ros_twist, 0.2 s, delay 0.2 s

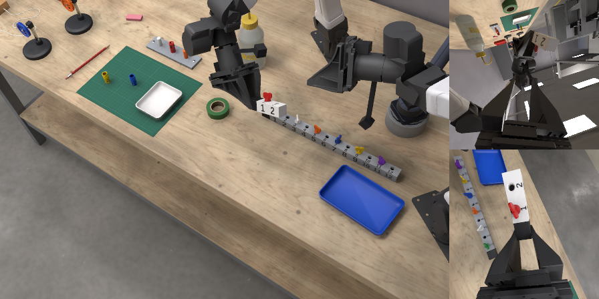R 371 -81 157, 0 70 -72, 86 36 35, 24. L 246 -29 235, 73 -66 -19, 65 60 46, 32. Camera 573 644 1070, -9 -56 -82, -95 29 -10

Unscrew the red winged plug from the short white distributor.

right_twist: {linear: {x: 0.000, y: 0.000, z: 0.000}, angular: {x: 0.00, y: 0.00, z: 0.00}}
right_gripper: {position: 0.014}
left_twist: {linear: {x: 0.002, y: -0.004, z: 0.003}, angular: {x: 0.00, y: 0.00, z: 0.00}}
left_gripper: {position: 0.032}
